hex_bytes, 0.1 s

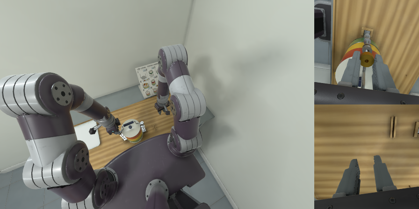R 35 725 391, 0 100 0, -85 0 -53, 28. L -255 663 224, 0 100 0, -42 0 91, 25. Base. Camera 885, 0 85 53, 100 0 0

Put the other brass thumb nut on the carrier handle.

800800800800800800B3F80080081C800800800CBD800800800
